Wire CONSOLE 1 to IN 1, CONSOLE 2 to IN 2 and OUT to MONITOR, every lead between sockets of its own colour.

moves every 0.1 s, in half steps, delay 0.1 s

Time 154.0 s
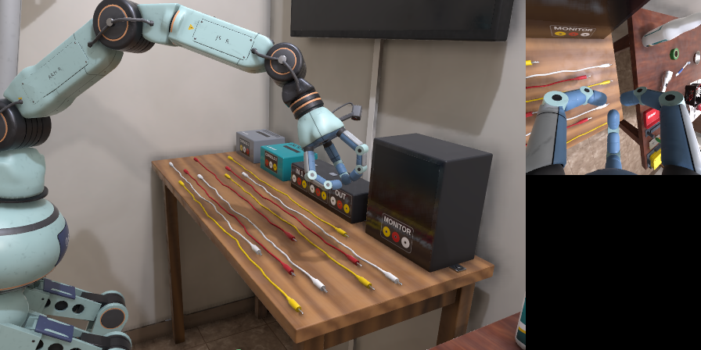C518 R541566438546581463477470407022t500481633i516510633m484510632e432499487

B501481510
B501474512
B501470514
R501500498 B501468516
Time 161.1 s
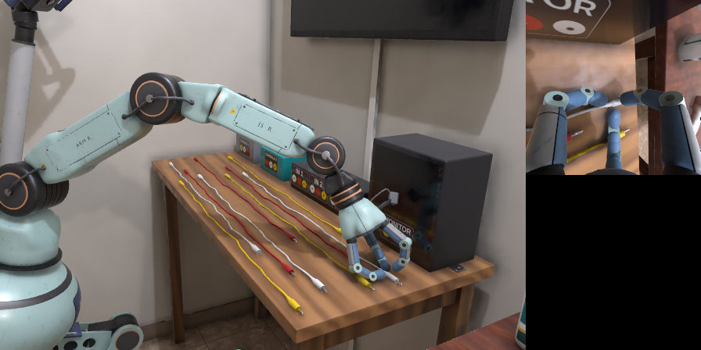C518 R562607429548581466484470406021t500482632i516510633m485510632e451534471

Rm498500501
hold
hold
R500504500t500505500i496497500m504497500
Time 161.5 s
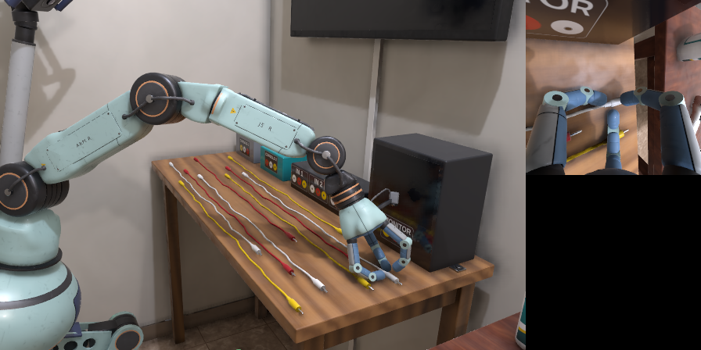C518 R562607429548581466484470406022t500481633i516510633m483510633e451534471

R500506500
R500506500t500505500i496497500m505497500
R500508500t500504500i495498500m505498500
R500508500500502500500t500504500i495498500m505498500
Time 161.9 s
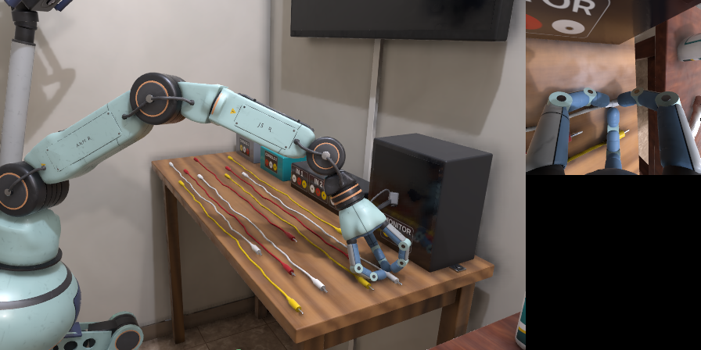C518 R562607429548581466484470406013t500486632i513507633m487507633e451534471

R499510497t500504500i495498500m505497500
R499512497t500502500i495497499m505496499
R501512498t500503498i495497497m505496496
Rt500504497i493496496m506496495
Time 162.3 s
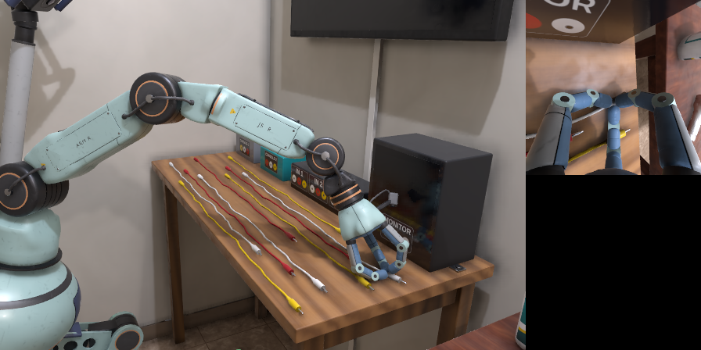C518 R562607429548581466483470406007t500489633i510506633m490506634e451534471

R503514499
Rt500504497i494497497m506495495
Rt500505497m507495495
Ri496498498m507494494
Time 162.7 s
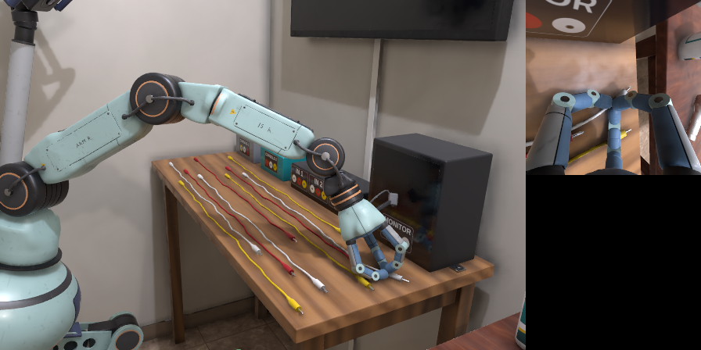C518 R562608429548581466483471406002t500490632i505503630m492507633e452534471

hold
R501508498t500506496i495497497m508493493
R499492497500498500500i494497497m509493493
R496472500500494500500t500507495i494496496m510492492
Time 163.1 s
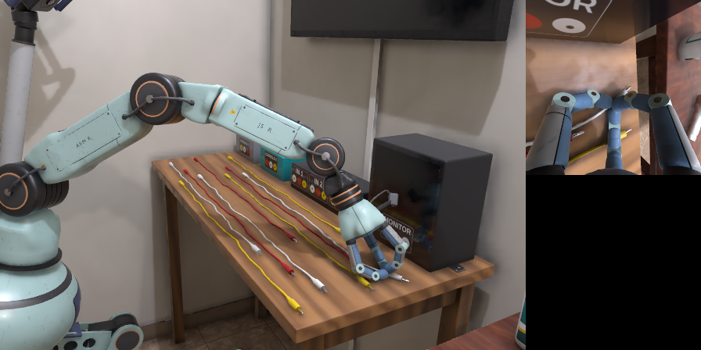C518 R562608429548581466483471406001t500490632i505503630m492507633e452534471

R487446507504478497500t500508495i493496496
R478428518507462495500i492496495m511492491
R470420528510450494500t500509494i492496494m512492490
R465422538510446494500t500510493i491495493m513491489
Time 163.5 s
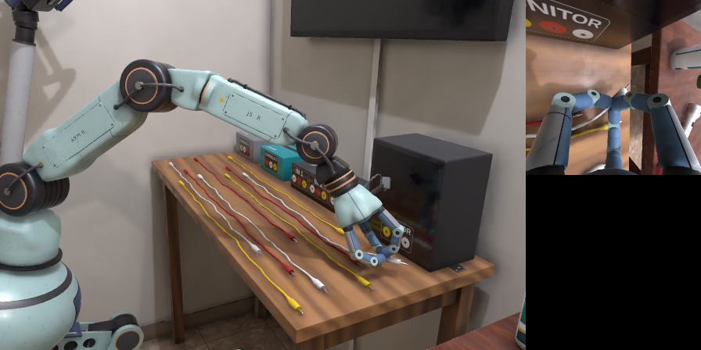C518 R560598431554581476498473404001t500490633i505502630m492506633e446526470

R456436565510448494500i490495493m514491488
R444454593510454494500t500511492i490494492
R438480610508464497500i489494491m515490487
R437500616507476499500t500512492i488493491m516490486
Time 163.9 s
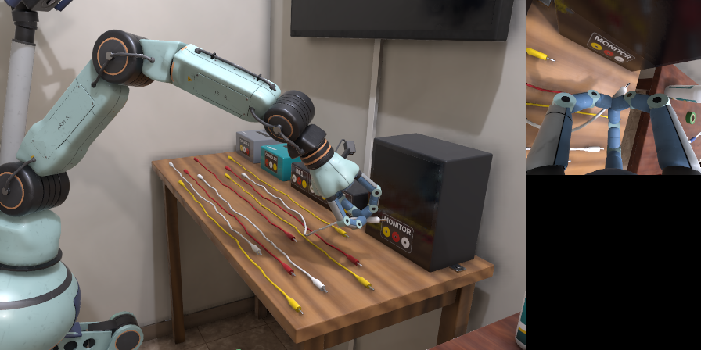C518 R550584445562579503532478408001t500490633i505502630m492506633e433513473

R439512617504482500500
R439514617504484500500t500513490i487493489m517489484
R437514616504484502500t500514490i486492488m517488483
R438514614504484502500t500514489i485492487m518487482
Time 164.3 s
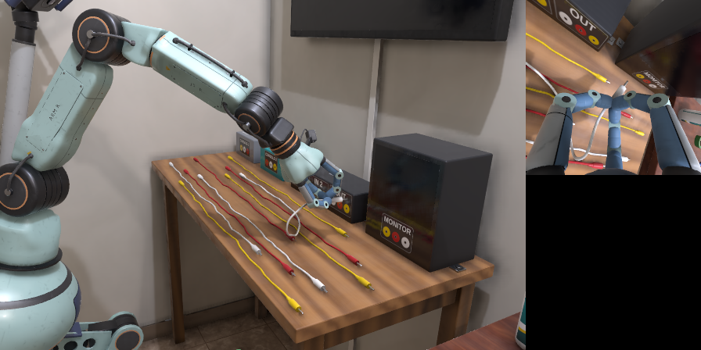C518 R537586471561578515545481413000t500491633i505503630m493506634e421504482

R440514615504484500500t500515489
R440514615504484500500t500515488i484491486m519487481
R441516613504484502500i483491485m520486480
R447518610504486502500t500516487i483490484m520486479
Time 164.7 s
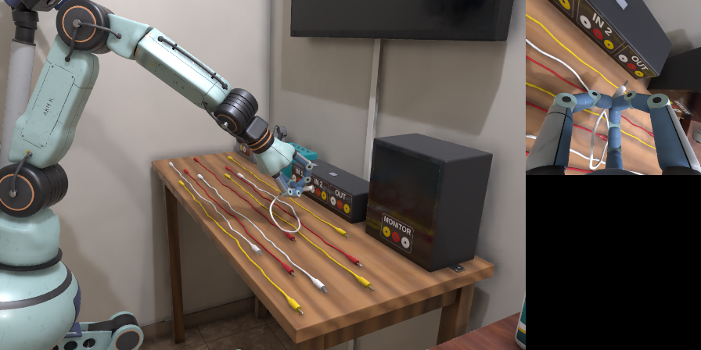C518 R524589496560577523555482418000t500491633i505503630m493507634e411499488

R472528591504488500500m521486478
R497536572t500517486i482489482m521485477
R518542545502496501500i482490483
R528538525t500514489i485491487m518487482
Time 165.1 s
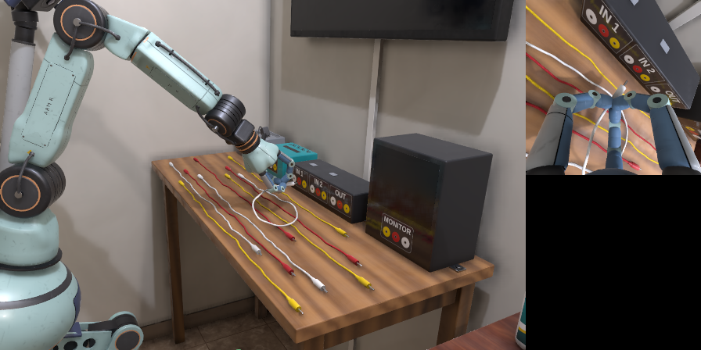C518 R517595516557576530561484423000t500491633i505503631m493507634e410499491

R529530514
R522518509
R513510505
R506504501
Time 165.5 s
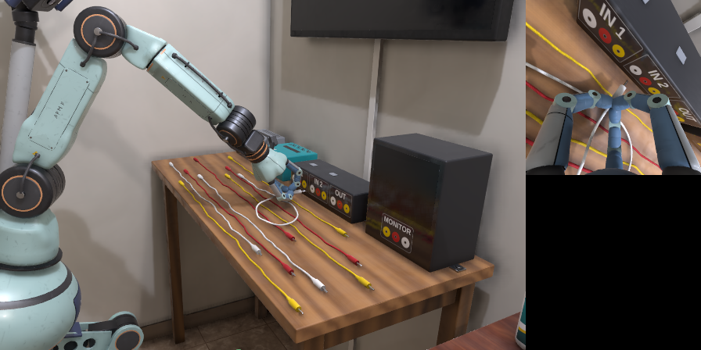C518 R523601520557577530562485423000t500491633i505503631m493507634e417503493

R502500501
hold
hold
hold
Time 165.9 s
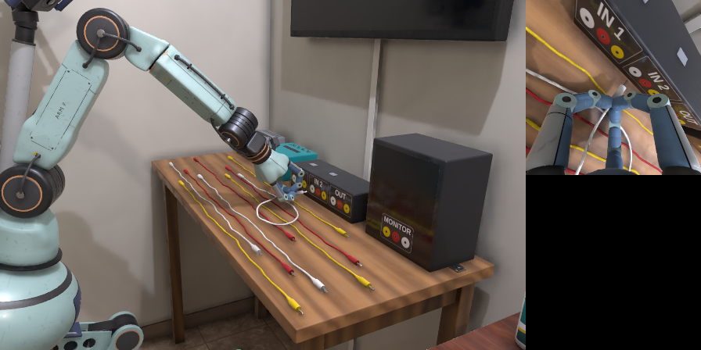C518 R523602520557577530562485423000t500491633i505503631m493507634e418503493

hold
R504500502
R507498504501500498500
R509496505
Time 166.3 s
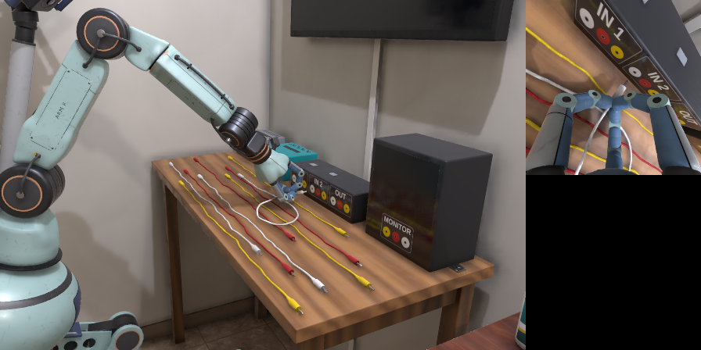C518 R524602521557576530562485423000t500491633i505503631m493507634e418504493

R509496505502500496500
R509496505
R509496505501500498500
R508496506501502498500
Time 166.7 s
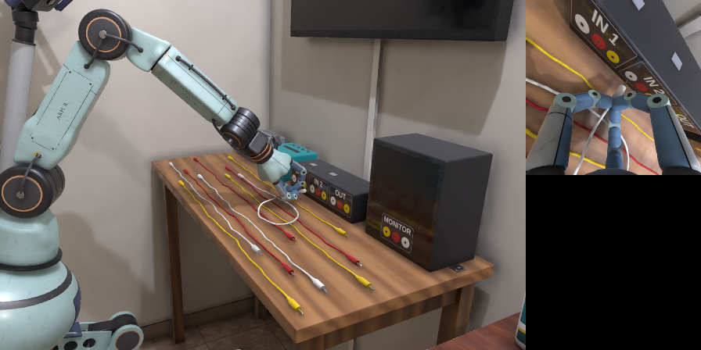C518 R526601521558575531562484423000t500491633i505503631m493507634e419504493

R508498506
R509500505
R509500505
R509500505
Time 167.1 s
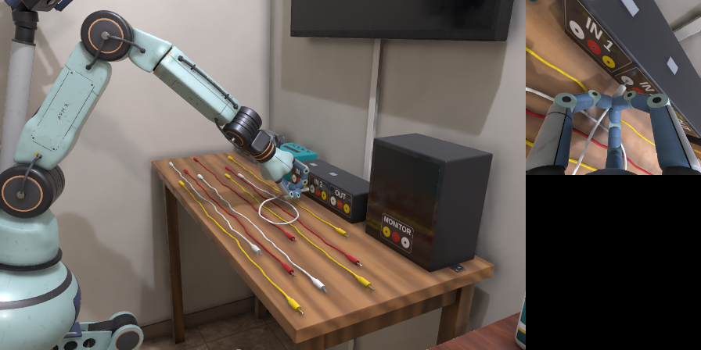C518 R527601523559575531561484422000t500491633i505503631m493507634e420505494

R511498505t500515488i484491485m519486480
R500500500t500517486i482489482m521485477
Rt500518486i481489482m522485476
Ri481489481
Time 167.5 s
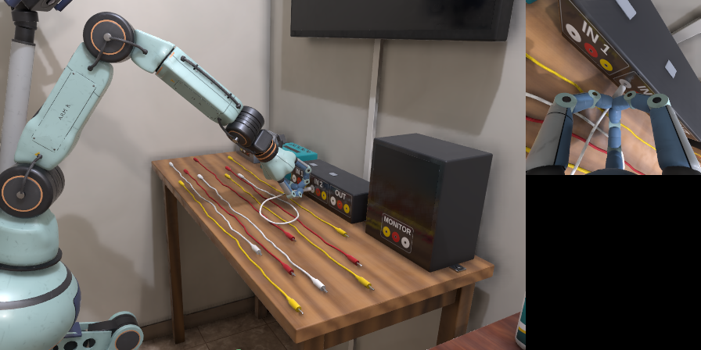C518 R529600523559575531561484422000t500491633i505503631m493507634e421505494

hold
Ri480488481
hold
Rt500520483i478487477m525482471
R500498500503498495500t500521481i477486474m526482468
R503498499504498488500i476486474
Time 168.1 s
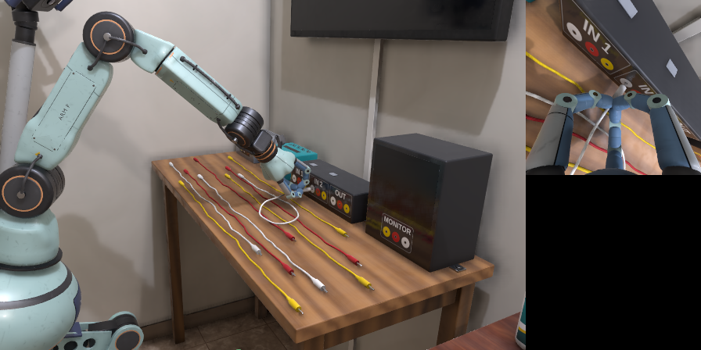C518 R528601523559574531561484422000t500492633i505503631m493507635e421505494

R506498501t500519484i479487479m524483473
R512500504t500518485i480488480m523484474
R513500506t500520483i478487477m525483471
R514500507t500522481i476486474m527482468
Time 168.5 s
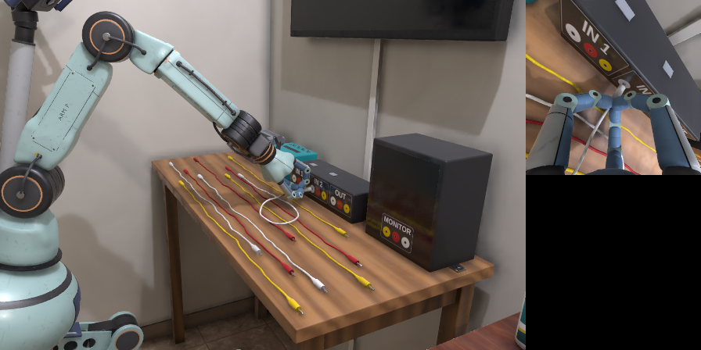C518 R529600523562571533561482423000t500492633i505503631m493507635e421505494

R518502509
R521502511m527482467
R520502510t500521481
R522502509
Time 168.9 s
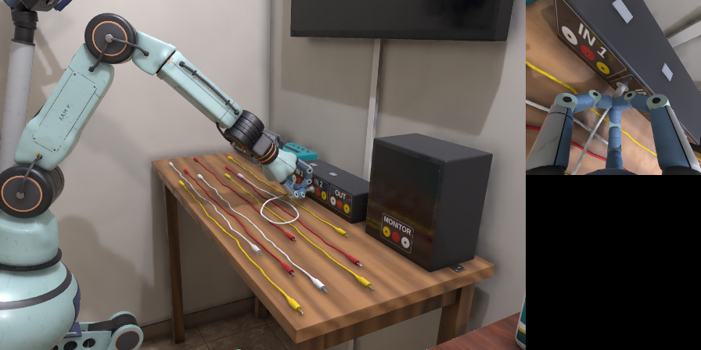C518 R530600524562571533561482423000t500492633i504503631m493507635e422506494

R502502501
R500500500
R502502501
hold
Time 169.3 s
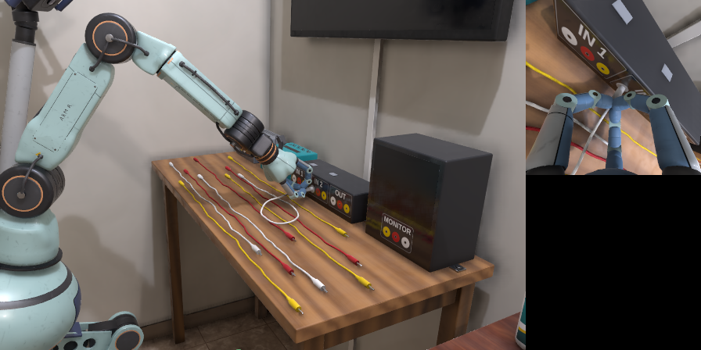C518 R530600524563571533561482423000t500491633i504503631m493507635e422506494

hold
hold
R500500500
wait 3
Ri477486474m527482467
Rt500515487i484490483m520485477
R503500499t500501495i499499495m505494490
Rt500491500i511505501m493501497
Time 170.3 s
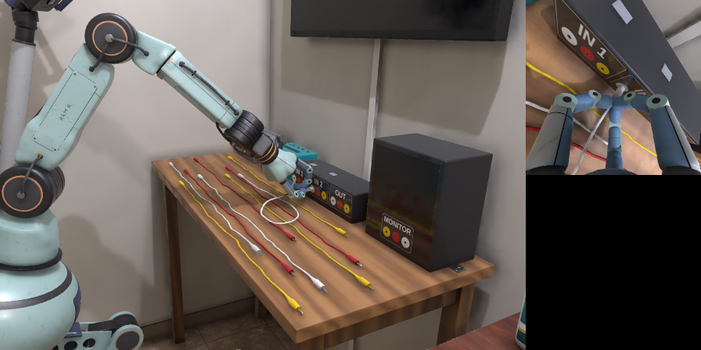C518 R530600524563571533561482423000t500491633i504503631m492507635e422506494

Rt500490501i512507502m490503498
Rt500491502m489504500
Rm494503501
Rt500499499m498501500
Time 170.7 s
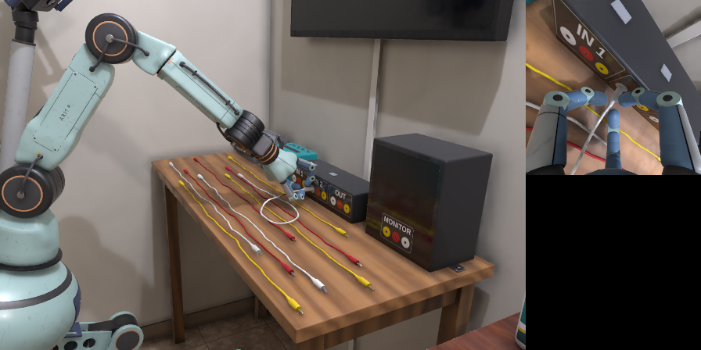C518 R531600524563571533561482423021t500481633i515509632m483509632e422506494

R498500499m501500500
R493498496
R487498494
R484494492
R479484492
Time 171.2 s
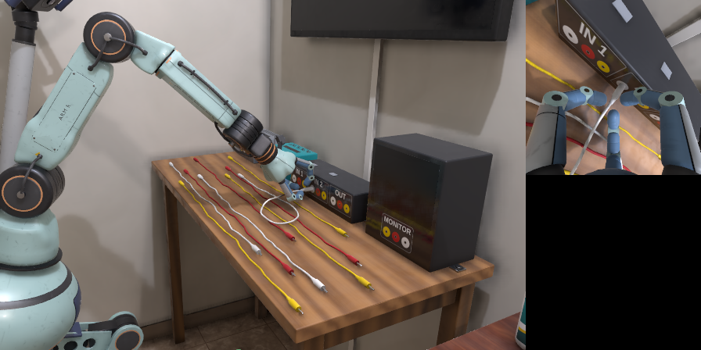C518 R529600523563571533561482423022t500481632i516510633m483510632e421505494

R472468488
R471456483499504502500
R484460470497514505500
R501472458495522511500
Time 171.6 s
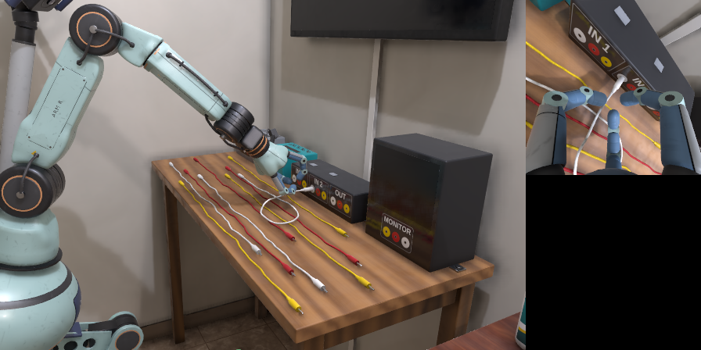C518 R524594521563571532560482422022t500481632i516510633m484510632e414501492

R514480451491530513500
R523492449490534515500
R531500446489538517500
R540508439487544516500
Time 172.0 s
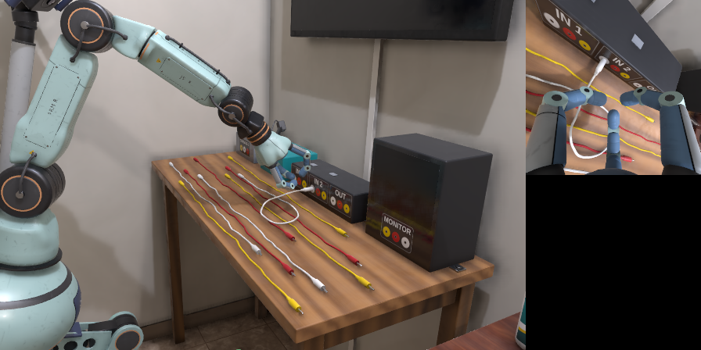C518 R526589510561578516545483412022t500481632i516510633m484510632e412500492

R544508430487550513500
R549510421487556509500
R551512416487560503500
R547522421487558498500
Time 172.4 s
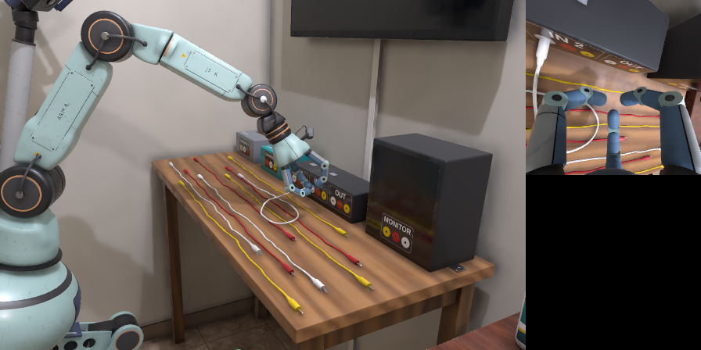C518 R535591495553584488514478403022t500481632i516510633m484510632e422506493

R541534431489550495500
R531542448491538495500
R516544472495522497500
R505534491
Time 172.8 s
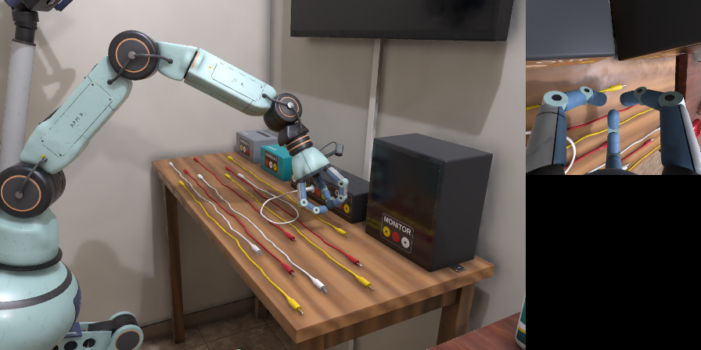C518 R543597479545582464478471407022t500481632i516510633m484510632e435515494

R499518497
R498506499
hold
hold
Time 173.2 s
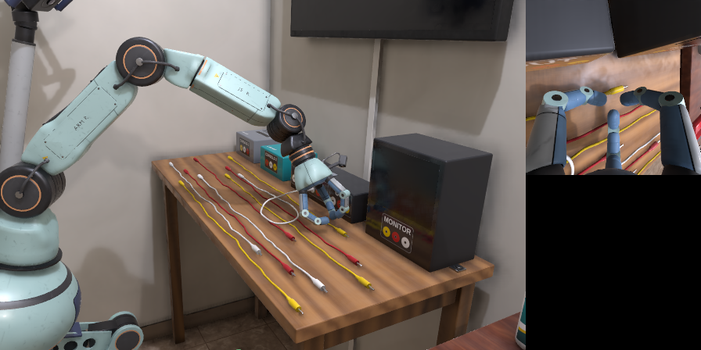C518 R544602478545581462475471408022t500481632i516510633m484510632e437517494

R502502501500502500500
R505504498502504501500
R506506496501504503500
R506508496503504504500
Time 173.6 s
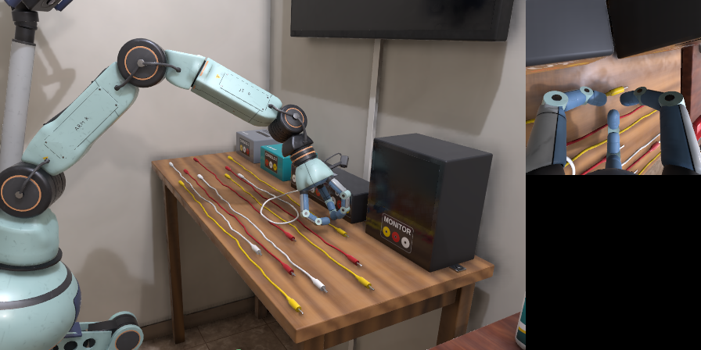C518 R544603478544581462473471408022t500481632i516510633m484510632e437518494

R508508497
R506506496501502503500
R506506496503504504500
R506508496
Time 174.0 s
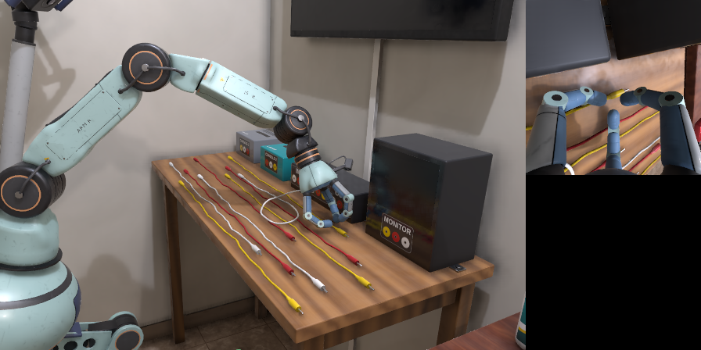C518 R546604477541583462472472408022t500481632i516510633m484510632e440520494

R505510498502502501500
R503508499502502501500
R503510499
R500510500
